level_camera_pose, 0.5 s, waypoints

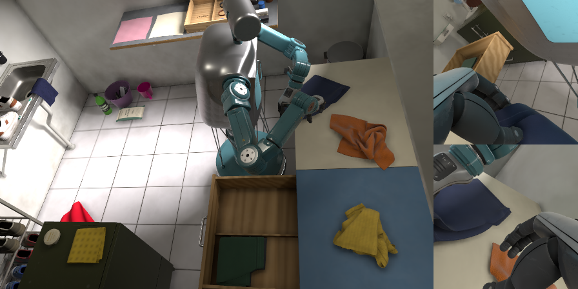R 145 1160 921, 1 100 0, 62 0 78, 51, tips 15 14 125, 21 79 125, 4 80 125. L 35 1274 1061, -2 100 -3, 69 3 73, 20, tips 15 -29 124, 21 -64 125, 4 -65 125. Base. Camera 2121, -19 79 58, 97 24 0
R536790480501600500562500578051t500500500i500500500m500500500 L509819515498600497569503573020t500500500i500500500m500500500 B500500500

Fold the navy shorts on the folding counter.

Rt500501500 L507818513496600495569506573032t501507500i500493500m500493500
